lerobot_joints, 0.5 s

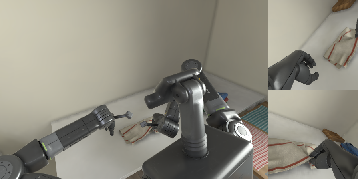R joints 134 20 -118 144 62 -106 161, 425 -128 45, 34 -2 -94, 76 -58 29, 0, tips 14 42 124, 22 51 126, 3 48 124, -12 47 122, -27 49 109. L joints 129 48 -96 129 74 -68 63, 476 100 112, 4 -2 -100, -91 41 -5, 20, tips 15 -29 124, 21 -64 125, 4 -65 125, -12 -64 122, -28 -67 109. Torso joints 115. Base. Camera -58 285 675, 73 -45 -51, -55 -84 -5
{"right_j1.pos": 133.6, "right_j2.pos": 19.6, "right_j3.pos": -117.5, "right_j4.pos": 144.1, "right_j5.pos": 62.5, "right_j6.pos": -105.7, "right_j7.pos": 161.3, "right_grip.pos": 0, "right_thumb_x.pos": 13.8, "right_thumb_y.pos": 41.6, "right_thumb_z.pos": 124.5, "right_index_x.pos": 21.6, "right_index_y.pos": 51.2, "right_index_z.pos": 125.9, "right_middle_x.pos": 2.8, "right_middle_y.pos": 48.0, "right_middle_z.pos": 124.5, "right_ring_x.pos": -12.3, "right_ring_y.pos": 47.4, "right_ring_z.pos": 121.9, "right_little_x.pos": -27.2, "right_little_y.pos": 48.5, "right_little_z.pos": 109.0, "left_j1.pos": 128.8, "left_j2.pos": 48.2, "left_j3.pos": -96.3, "left_j4.pos": 129.1, "left_j5.pos": 73.5, "left_j6.pos": -67.9, "left_j7.pos": 63.1, "left_grip.pos": 21, "left_thumb_x.pos": 15.0, "left_thumb_y.pos": -29.0, "left_thumb_z.pos": 124.2, "left_index_x.pos": 20.7, "left_index_y.pos": -64.2, "left_index_z.pos": 125.0, "left_middle_x.pos": 4.2, "left_middle_y.pos": -64.7, "left_middle_z.pos": 125.5, "left_ring_x.pos": -12.3, "left_ring_y.pos": -64.5, "left_ring_z.pos": 122.1, "left_little_x.pos": -27.6, "left_little_y.pos": -67.0, "left_little_z.pos": 108.9, "t1.pos": 115.1, "forward.pos": 0.0, "left.pos": 0.0, "turn_left.pos": 0.0}

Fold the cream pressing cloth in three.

{"right_j1.pos": 138.0, "right_j2.pos": 28.0, "right_j3.pos": -117.0, "right_j4.pos": 144.1, "right_j5.pos": 60.4, "right_j6.pos": -94.7, "right_j7.pos": 140.4, "right_grip.pos": 0, "right_thumb_x.pos": 20.1, "right_thumb_y.pos": 78.0, "right_thumb_z.pos": 104.5, "right_index_x.pos": 18.5, "right_index_y.pos": 28.2, "right_index_z.pos": 115.2, "right_middle_x.pos": 4.8, "right_middle_y.pos": 40.0, "right_middle_z.pos": 120.4, "right_ring_x.pos": -12.3, "right_ring_y.pos": 47.4, "right_ring_z.pos": 121.9, "right_little_x.pos": -27.1, "right_little_y.pos": 48.5, "right_little_z.pos": 109.0, "left_j1.pos": 128.6, "left_j2.pos": 48.2, "left_j3.pos": -96.4, "left_j4.pos": 129.0, "left_j5.pos": 73.3, "left_j6.pos": -67.8, "left_j7.pos": 63.1, "left_grip.pos": 22, "left_thumb_x.pos": 15.0, "left_thumb_y.pos": -29.3, "left_thumb_z.pos": 124.0, "left_index_x.pos": 20.7, "left_index_y.pos": -64.0, "left_index_z.pos": 125.0, "left_middle_x.pos": 4.2, "left_middle_y.pos": -64.7, "left_middle_z.pos": 125.5, "left_ring_x.pos": -12.3, "left_ring_y.pos": -64.5, "left_ring_z.pos": 122.0, "left_little_x.pos": -28.2, "left_little_y.pos": -66.7, "left_little_z.pos": 109.2, "t1.pos": 116.2, "forward.pos": 0.1, "left.pos": 0.0, "turn_left.pos": 0.0}
